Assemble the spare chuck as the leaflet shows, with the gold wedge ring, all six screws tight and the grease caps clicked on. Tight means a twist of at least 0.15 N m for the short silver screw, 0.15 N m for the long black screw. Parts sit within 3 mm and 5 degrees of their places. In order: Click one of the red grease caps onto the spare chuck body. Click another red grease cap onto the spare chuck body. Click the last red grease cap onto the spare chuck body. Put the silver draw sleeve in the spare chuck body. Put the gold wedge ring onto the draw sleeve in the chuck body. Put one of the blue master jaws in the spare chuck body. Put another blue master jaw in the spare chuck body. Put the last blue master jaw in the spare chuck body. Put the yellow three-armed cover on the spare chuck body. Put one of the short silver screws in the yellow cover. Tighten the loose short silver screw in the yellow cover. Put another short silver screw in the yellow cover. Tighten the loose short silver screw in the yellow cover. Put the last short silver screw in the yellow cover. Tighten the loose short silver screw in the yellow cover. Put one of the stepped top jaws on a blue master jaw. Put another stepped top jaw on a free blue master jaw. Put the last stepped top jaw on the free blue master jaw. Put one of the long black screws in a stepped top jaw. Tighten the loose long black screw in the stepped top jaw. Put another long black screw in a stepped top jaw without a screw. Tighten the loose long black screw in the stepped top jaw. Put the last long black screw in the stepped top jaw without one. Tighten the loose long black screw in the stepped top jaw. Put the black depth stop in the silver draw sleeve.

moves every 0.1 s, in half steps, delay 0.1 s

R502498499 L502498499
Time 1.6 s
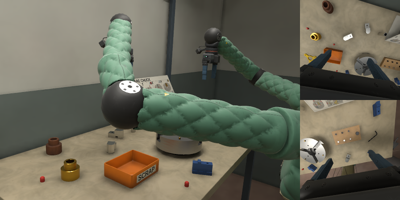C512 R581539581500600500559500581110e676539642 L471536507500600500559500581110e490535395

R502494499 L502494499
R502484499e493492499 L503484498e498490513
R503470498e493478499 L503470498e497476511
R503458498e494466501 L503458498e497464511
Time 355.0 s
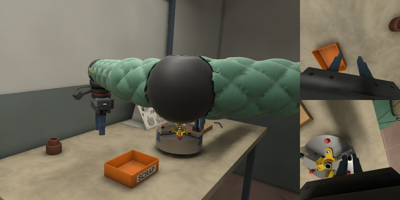C512 R557585506500600500572500431016e641542599 L459579466499600500459500591046e518516353

hold
R503498501500502500500
R504498500500534500500
R503498498500576500500
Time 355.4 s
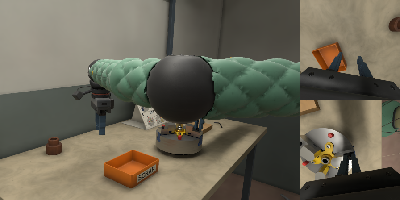C512 R557585506500600500581500442010e641541599 L459579466499600500459500591046e518516353

R503498498500600500500
R503498498501606502500
R502498496501606502500
R501498497500612500500
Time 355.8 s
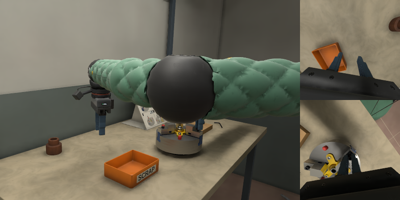C512 R557585506500600500528500404010e641544599 L459579466499600500459500591046e518516353

R501498497500610500500
R501498497501612502500
R501498497501614502500
R499498498500612500500
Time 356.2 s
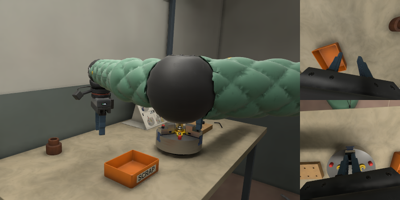C512 R557585505500600500448500415010e641550597 L459579466499600500459500591046e518516353

R499498498500614500500
R499498498501612502500
R499498498501610502500
R500498500500612500500
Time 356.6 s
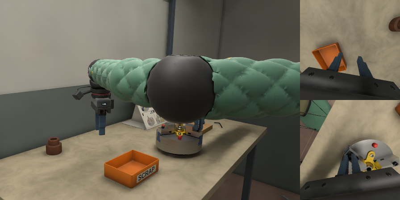C512 R556585505500600500401500483010e640556594 L459579466499600500459500591046e518516353

R500498500498586501514
R502498499498542501506
hold
hold
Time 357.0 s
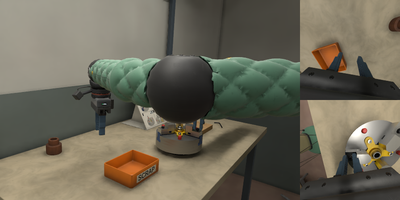C512 R556585504500600500409500542023e641561592 L459579466499600500459500591046e518516353

hold
hold
R504496500500474500500
R505496497500430500500
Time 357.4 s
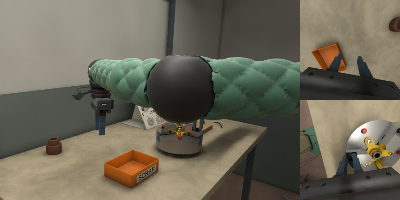C512 R556585504500600500409500542016e641561592 L459579466499600500459500591046e518516353

R507496496501400502500
R508496498501390502500
R509496500500386500500
R508496502500388500500
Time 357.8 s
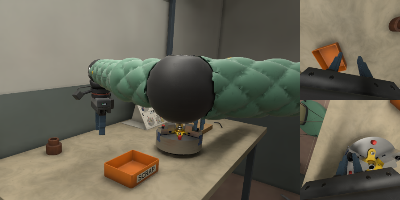C512 R557585504500600500403500478016e640556594 L459579466499600500459500591046e518516353

R509498504500386500500
R507496505500388500500
R506496506500390500500
R504496507500392500500
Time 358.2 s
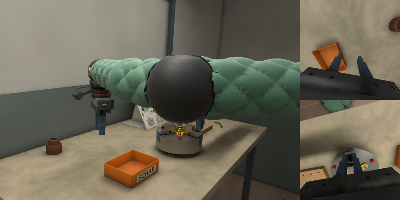C512 R558585504500600500452500412016e641549597 L459579466499600500459500591046e518516353

R501496506500394500500
R500498504497396499500
R499496503499394498500
R499498503500394500500
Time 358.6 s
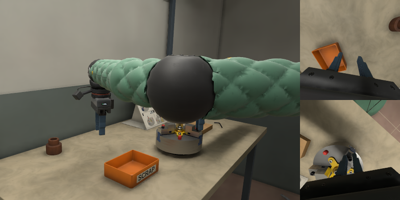C512 R558585506500600500530500405016e641544599 L459579466499600500459500591046e518516353

R498498501498408501484
R500496500498448501500
R503496501500482500500
hold
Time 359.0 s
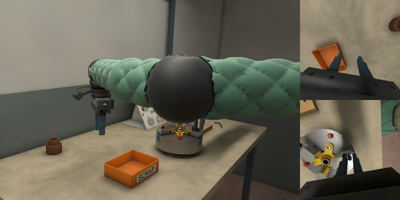C512 R557585506500600500580500440013e641541599 L459579466499600500459500591046e518516353

hold
hold
R503498501500514500500
R503498498500554500500
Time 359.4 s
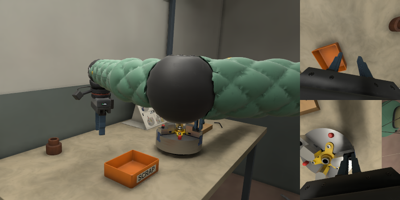C512 R557585506500600500581500442010e641541599 L459579466499600500459500591046e518516353

R503498498500590500500
R503498498501602502500
R503498498501608502500
R501498497500610500500
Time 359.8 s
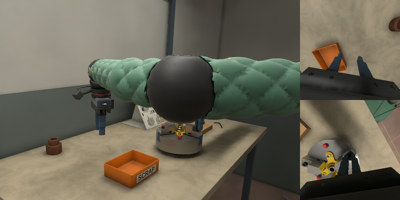C512 R557585506500600500537500407010e641544599 L459579466499600500459500591046e518516353

R501498497500612500500
R501498497501610502500
R501498497501610502500
R499498498500610500500
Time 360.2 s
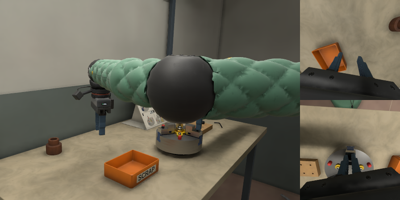C512 R557585505500600500456500410010e641549597 L459579466499600500459500591046e518516353

R499498498500612500500
R499498498500612500500
R500498500500612500500
R500498500500614500500
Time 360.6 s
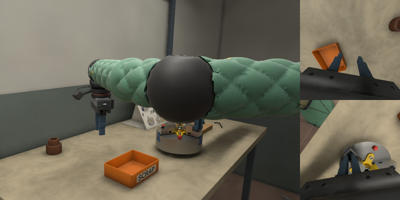C512 R556585505500600500404500471010e641555595 L459579466499600500459500591046e518516353

R500498500500604500514
R502498499500566500505
hold
R503498501
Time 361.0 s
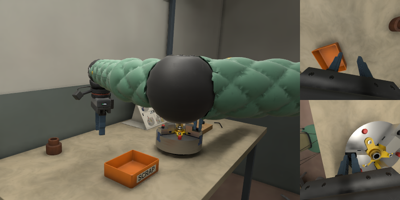C512 R556585505500600500409500541018e640561592 L459579466499600500459500591046e518516353

hold
hold
hold
hold
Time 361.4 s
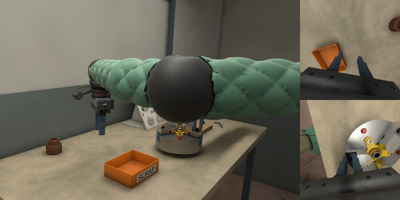C512 R556585505500600500409501542015e640561592 L459579466499600500459500591046e518516353

R505496497501454502500
R507496496501406502500
R508496498500390500500
R508498498500388500500
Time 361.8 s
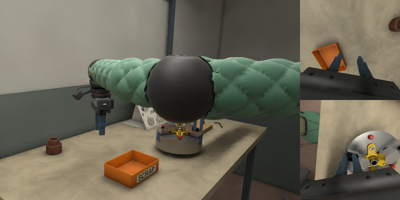C512 R556585504500600500400500499015e640558594 L459579466499600500459500591046e518516353

R507496501500388500500
R508496502500388500500
R507496505500390500500
R507496505500386500500
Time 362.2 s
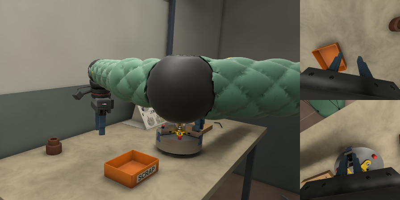C512 R557585504500600501434500425015e641551596 L459579466499600500459500591046e518516353

R506496506500388500500
R502496508498392501500
R501498506497392499500
R500498504500394500500
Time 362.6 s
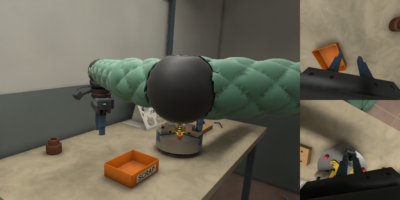C512 R558585506500600500511500401015e642546599 L459579466499600500459500591046e518516353

R499496503500394500500
R498496501500394500485
R498496501500424500500
R501498502500470500500
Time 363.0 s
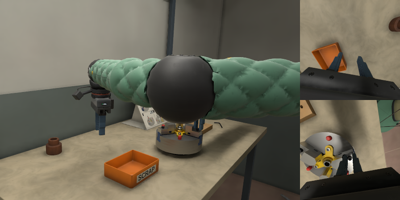C512 R557585506500600500577500436015e641541599 L459579466499600500459500591046e518516353

hold
hold
R504498500500532500500
R504498500500576500500
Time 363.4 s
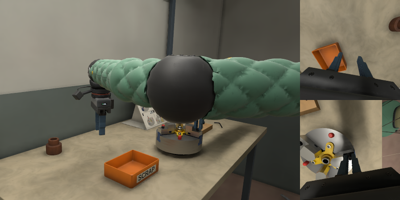C512 R557585506500600500579500439011e641540599 L459579466499600500459500591046e518516353

R503498498500600500500
R503498498500608500500
R502498496500608500500
R502498496501610502500
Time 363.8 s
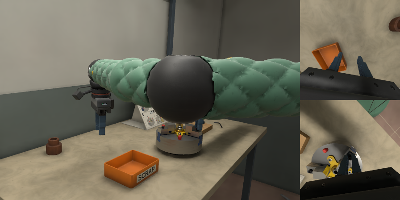C512 R557585506500600500518500402011e641544599 L459579466499600500459500591046e518516353

R501498497501612502500
R501498497500614500500
R501498497500612500500
R499498498501610502500
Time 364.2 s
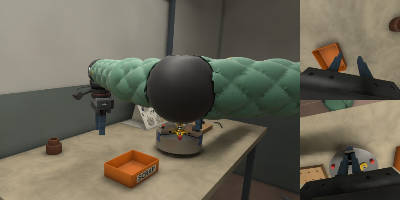C512 R557585505500600500438500421011e641549597 L459579466499600500459500591046e518516353

R499498498500610500500
R499498498500612500500
R499498498500614500500
R499498498500612500500
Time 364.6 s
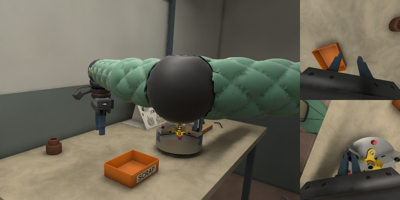C512 R556585505500600500400500494011e641556595 L459579466499600500459500591046e518516353

R500498500500584500515
R502498499500540500505
hold
hold
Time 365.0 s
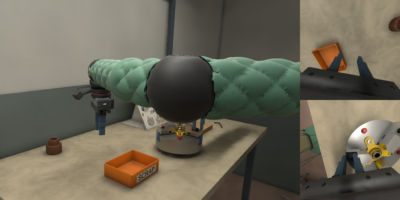C512 R556585504501600500409501542025e640560592 L459579466499600500459500591046e518516353

hold
hold
R504496500501474502500
R505496497501430502500
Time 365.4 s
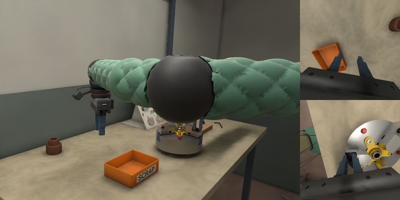C512 R556585505501600500408501540015e640561592 L459579466499600500459500591046e518516353

R507496496498400501500
R508498498498388501500
R509498500500390500500
R510496501500388500500
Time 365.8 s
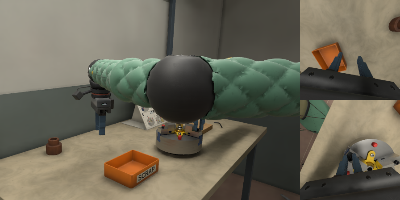C512 R556585504500600500405500468015e640555595 L459579466499600500459500591046e518516353

R509496504500386500500
R507496505500388500500
R506498506500388500500
R504496507498394501500
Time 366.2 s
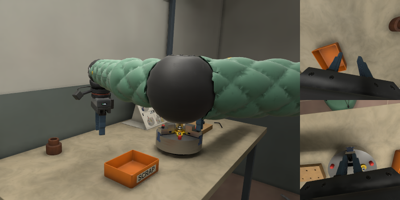C512 R558585505500600500462500408015e641549597 L459579466499600500459500591046e518516353

R501496506498394501500
R500496504500394500500
R499496503500394500500
R499498503500394500500
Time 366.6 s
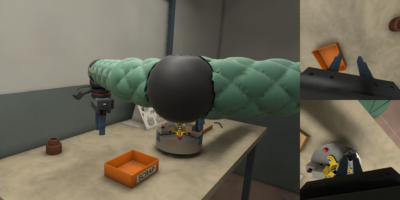C512 R557585506500600500539500408015e641544599 L459579466499600500459500591046e518516353

R499498503500404500484
R499496503500446500500
hold
R503496501498498501500
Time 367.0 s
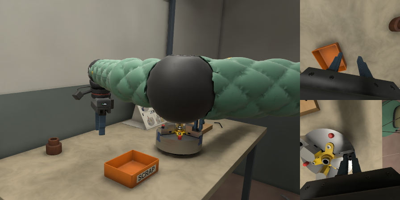C512 R557585506500600500581500441011e641540600 L459579466499600500459500591046e518516353

R502496499498514501500
R503496498500554500500
R503496498500590500500
R503498498500606500500
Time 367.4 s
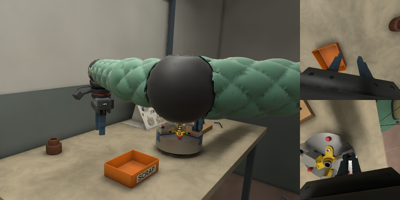C512 R557585506500600500563500422011e641541599 L459579466499600500459500591046e518516353

R503498498501606502500
R501498497501610502500
R501498497500610500500
R501496497500610500500
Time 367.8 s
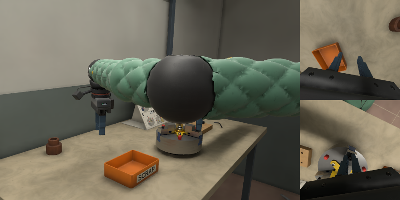C512 R557585506500600500487500401011e641546598 L459579466499600500459500591046e518516353

R501496497500610500500
R501496497500612500500
R501496497500612500500
R499498498500614500500
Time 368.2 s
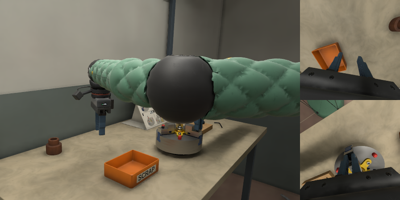C512 R556585505500600500417500444010e641552596 L459579466499600500459500591046e518516353

R499496498500610500500
R500496500500610500500
R500496500500604500514
R502496499500564500505
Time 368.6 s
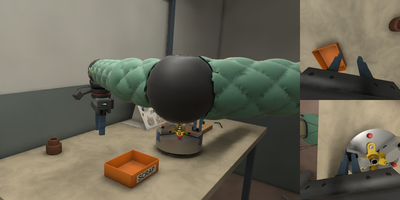C512 R556585505500600500403500523010e641558594 L459579466499600500459500591046e518516353

R503496498500524500500
hold
R503500501500492500500
R504498500500452500500
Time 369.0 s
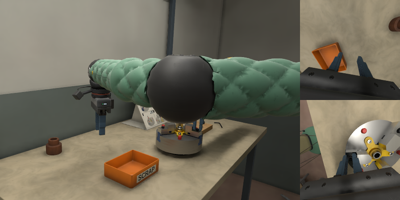C512 R556585505500600500409500541015e640561592 L459579466499600500459500591046e518516353

R507496496500410500500
R507496496501392502500
R510498497500390500500
R510496501500386500500
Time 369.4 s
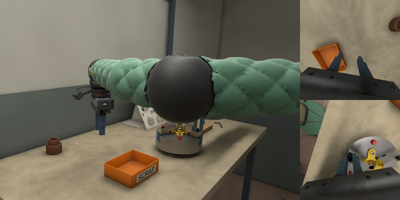C512 R556586504500600501403500477015e640556594 L459579466499600500459500591046e518516353

R509496504498388501500
R507496505498388501500
R506498506500388500500
R504498507500388500500
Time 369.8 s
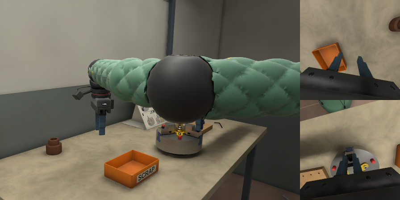C512 R558585505500600500452500412015e641550597 L459579466499600500459500591046e518516353

R501496506500394500500
R500496504500392500500
R500496504500392500500
R500496504500392500500
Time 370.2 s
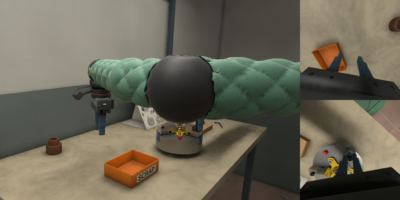C512 R557585506500600500530500405015e641544599 L459579466499600500459500591046e518516353

R499496503498394501484
R498498501498426501500
R501498502500468500500
hold
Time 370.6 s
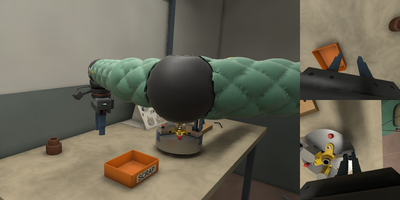C512 R557585506500600500581500441012e641540600 L459579466499600500459500591046e518516353

hold
hold
R503498498500544500500
R503498498500590500500
R503498498500608500500
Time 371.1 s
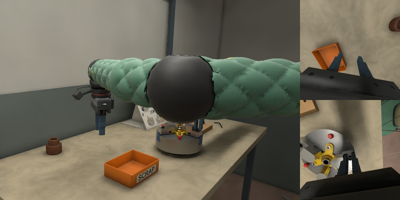C512 R557585506500600500573500432012e641541599 L459579466499600500459500591046e518516353

R503498498500608500500
R502498496500608500500
R501498497501610502500
R501498497501612502500
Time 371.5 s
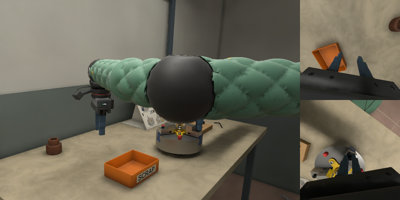C512 R557585506500600500502500400012e641546598 L459579466499600500459500591046e518516353

R501498497500612500500
R499498498500614500500
R499498498500612500500
R499498498500614500500
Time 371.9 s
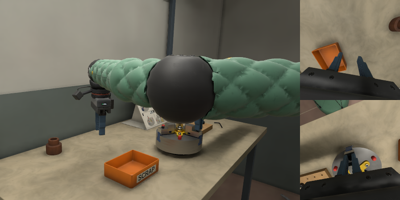C512 R557585505500600500427500432012e641551596 L459579466499600500459500591046e518516353

R497498499500610500500
R500498500500612500500
R500498500500608500515
R503498501500574500504
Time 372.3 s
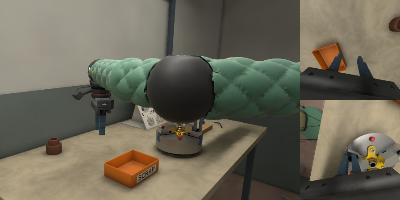C512 R556585505500600500400500510012e641558594 L459579466499600500459500591046e518516353

R503498501500532500500
hold
R501498502500496500500
R503498498500460500500
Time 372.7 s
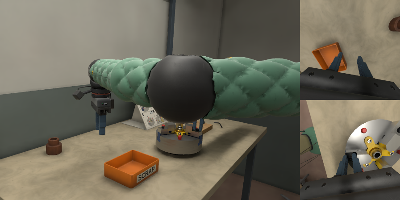C512 R556585505500600500409500542015e641561593 L459579466499600500459500591046e518516353

R504498495500416500500
R507496496501394502500
R510496497501388502500
R510496501500386500500
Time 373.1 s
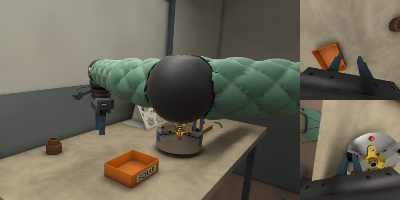C512 R556586504500600500400500493016e640556594 L459579466499600500459500591046e518516353

R508496502500386500500
R507496505500388500500
R507498505500388500500
R506498506500392500500
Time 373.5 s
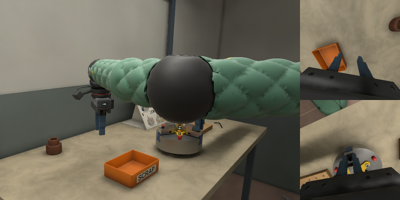C512 R557585504500600501440500420016e641550597 L459579466499600500459500591046e518516353

R504496507498392501500
R501496506497394499500
R500496504500394500500
R498496504500394500500
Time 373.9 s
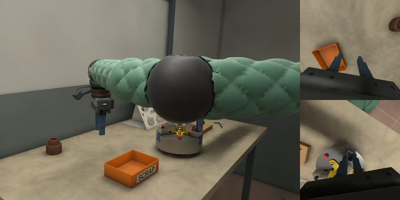C512 R558586506500600500517500401016e642545599 L459579466499600500459500591046e518516353

R497498502500392500500
R498498501500420500484
R503496501500460500500
R503496501498490501500
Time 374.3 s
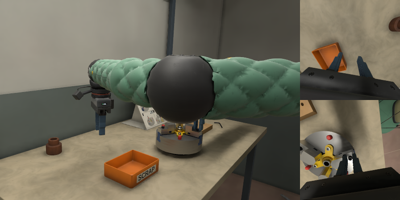C512 R557586506500600500578500438015e641540599 L459579466499600500459500591046e518516353

hold
R504498500500524500500
R503498498500566500500
R503498498500596500500
